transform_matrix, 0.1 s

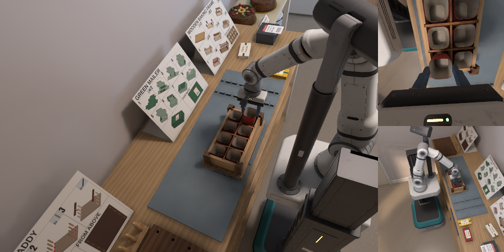R 161 381 145, 0 2 -100, 1 100 2, 55. Base. Camera -560 184 1033, 49 37 -79, 43 -89 -15
matrix: -1.000 0.006 0.003 0.161 0.007 1.000 0.023 0.381 -0.002 0.023 -1.000 0.145; gripper: 0.055
base: 0.000 0.000 0.000

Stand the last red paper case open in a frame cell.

matrix: -1.000 0.007 0.003 0.161 0.007 1.000 0.023 0.381 -0.003 0.023 -1.000 0.117; gripper: 0.052
